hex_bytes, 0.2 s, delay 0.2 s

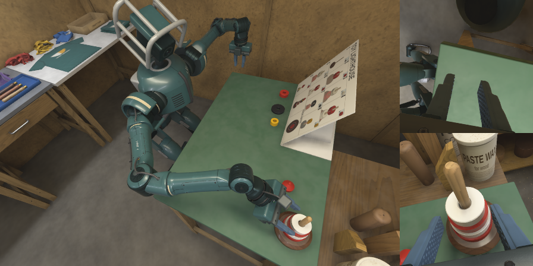R 191 604 122, 68 64 -36, -47 0 -88, 63. L 146 625 940, 0 100 1, 89 1 -46, 32. Base. Camera 1506, -10 79 60, 99 13 0

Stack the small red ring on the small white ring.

79774B76F8427EC7CD6E7800800800800800800B60800800800
